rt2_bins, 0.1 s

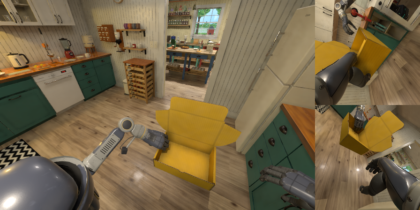R 422 -266 192, 38 9 -92, 41 88 25, 56, tips 15 11 124, 21 82 125, 4 82 125, -13 83 122, -27 85 109. L 445 171 122, 46 -21 -86, 10 98 -18, 3, tips 11 -37 121, 19 -56 123, 4 -55 126, -13 -56 122, -29 -57 109. Base. Head 26 36. Camera 109 38 656, 73 35 -58, 43 -90 0

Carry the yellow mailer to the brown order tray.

0 128 128 128 128 128 128 106 128 128 128 128 128 128 128 128 128 128 128 128 128 128 128 128 128 128 128 128 128 255 128 128 128 128 128 128 128 128 128 128 128 128 128 128 128 141 127 132 128 128
